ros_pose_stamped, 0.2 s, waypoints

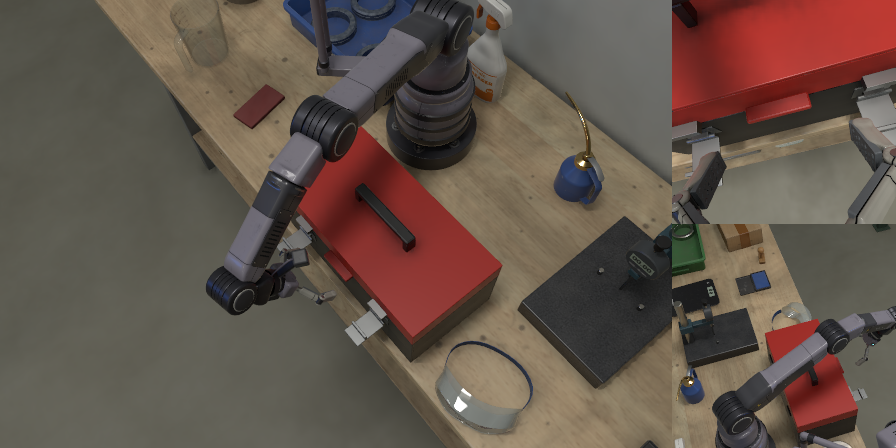R 446 -183 179, -49 51 -71, 72 70 1, 92. Camera 841 -11 1166, -45 -14 -89, -13 99 -9
pose: {position: {x: 0.4457, y: -0.1832, z: 0.1792}, orientation: {x: -0.359, y: -0.853, z: -0.151, w: 0.348}}
gripper: {position: 0.0920}

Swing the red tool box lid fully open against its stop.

pose: {position: {x: 0.4449, y: -0.1860, z: 0.1712}, orientation: {x: -0.351, y: -0.854, z: -0.147, w: 0.354}}
